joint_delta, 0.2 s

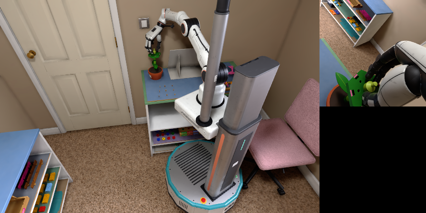R joints 12 59 42 3 106 -138, 761 -21 1020, 0 0 -100, 4 100 0, 29, tips 21 41 177, 34 92 178, 9 92 178, -14 57 94, -30 56 84. Torso joints 576. Base. Camera -574 730 1766, 64 -37 -67, -53 -85 -4

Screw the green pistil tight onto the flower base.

R500504493497505501499t499500500i500499500r500500500l500501499 B500500500
